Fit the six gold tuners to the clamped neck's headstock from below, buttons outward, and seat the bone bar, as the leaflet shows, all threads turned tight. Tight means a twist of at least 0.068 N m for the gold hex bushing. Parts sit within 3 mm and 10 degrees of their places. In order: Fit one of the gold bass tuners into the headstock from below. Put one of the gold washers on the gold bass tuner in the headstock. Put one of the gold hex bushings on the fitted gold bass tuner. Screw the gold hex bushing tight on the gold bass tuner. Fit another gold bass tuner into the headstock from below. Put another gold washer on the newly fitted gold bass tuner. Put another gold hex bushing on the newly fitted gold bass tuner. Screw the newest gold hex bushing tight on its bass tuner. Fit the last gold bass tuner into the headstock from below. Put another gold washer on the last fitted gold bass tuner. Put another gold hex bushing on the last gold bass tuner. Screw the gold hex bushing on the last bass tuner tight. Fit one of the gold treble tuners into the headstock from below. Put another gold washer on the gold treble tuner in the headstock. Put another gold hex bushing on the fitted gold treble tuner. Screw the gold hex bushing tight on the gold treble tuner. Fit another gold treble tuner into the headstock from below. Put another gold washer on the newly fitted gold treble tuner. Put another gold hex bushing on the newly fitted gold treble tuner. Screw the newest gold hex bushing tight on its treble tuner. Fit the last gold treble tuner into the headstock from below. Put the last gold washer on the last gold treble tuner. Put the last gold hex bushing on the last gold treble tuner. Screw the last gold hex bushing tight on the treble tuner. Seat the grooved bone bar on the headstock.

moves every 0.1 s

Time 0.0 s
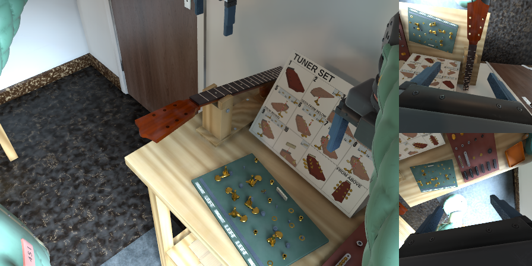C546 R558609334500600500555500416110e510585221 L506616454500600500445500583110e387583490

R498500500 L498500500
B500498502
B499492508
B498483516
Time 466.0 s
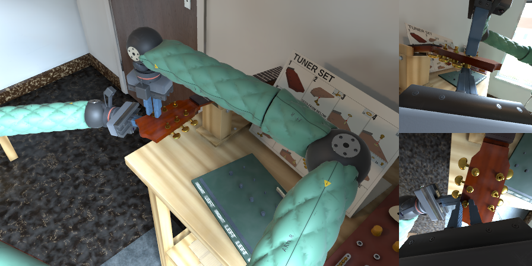C546 R466678442500600500594500467016e563638363 L467688442590483460459500409000e301678420

R500500499500448500500
R500501498500468500500
R500500498501487500500
hold
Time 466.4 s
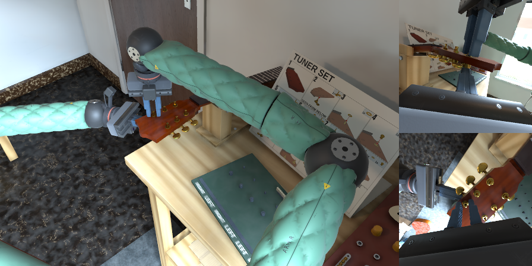C546 R466678443500600500600500505016e564641364 L467688442590483460459500409000e301678420

hold
R501500499500501500484
hold
R500500498
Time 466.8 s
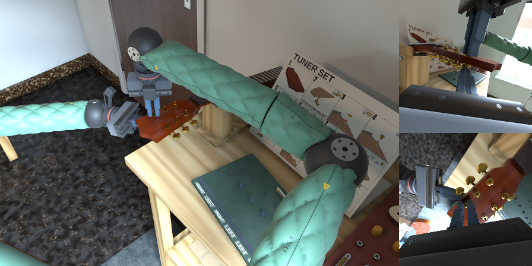C546 R466678443500600500600500505010e564641364 L467688442590483460459500409000e301678420

hold
R500500498500505500500
R500500498500524500500e497495501
R500500498500544500500 L500496498
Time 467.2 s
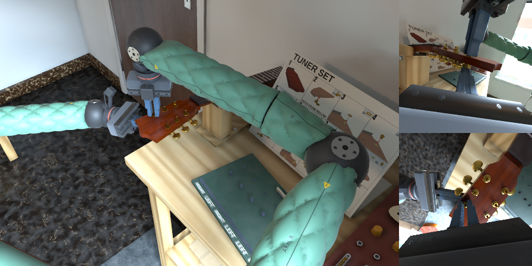C546 R466678443500600500598500482009e563640364 L467688442590483460459500409000e301678420

R500500498500555500500
R500500498500556500500
R500499498500556500500e497489499
R500499498500556500500
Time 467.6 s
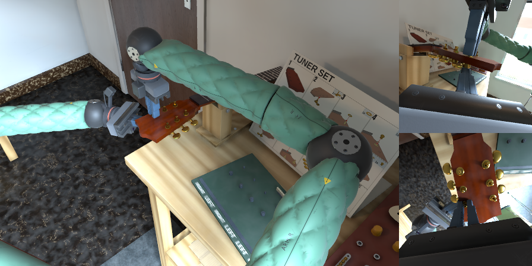C546 R466678443501600500556500417009e563635363 L467688442590483460459500409000e300678420

R500499498500557500500 L501497499
R500499498500557500500
R500499498501556500500e496488499 L501497498
R500499498501556500500
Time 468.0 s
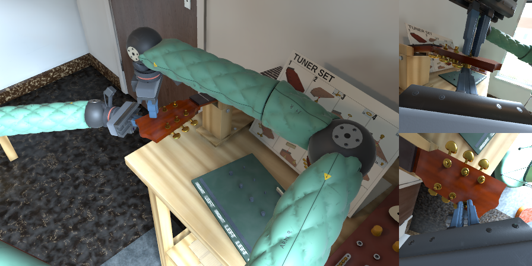C546 R466678443501600500480500402009e563630361 L467688442590483460459500409000e300678420

R500499498500557500500
R500499498500557500500e495487499
R500499498500557500500
R500499498500556500500
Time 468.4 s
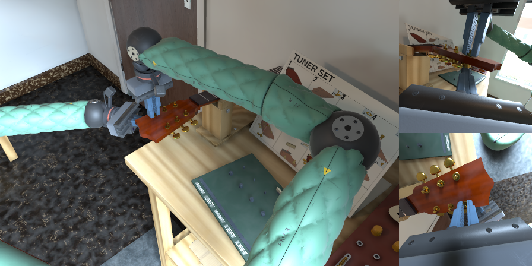C546 R466678443500600500415500448009e562623360 L467688442590483460459500409000e300678420

R500499498500557500500
R500499498500556500500e493484498
R500499498500556500500
R500499498500557500500
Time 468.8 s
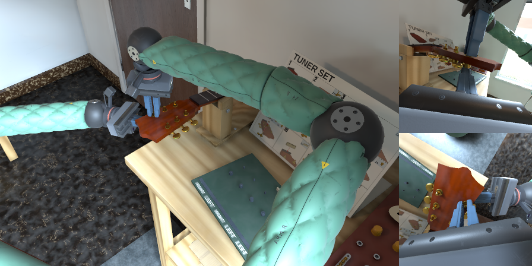C546 R466678443500600500403500525009e560616358 L467688442590483460459500409000e300678420

R500499498500556499500
R500499498500556499500e489481498
R500499498500557500500
R500499498500555500500
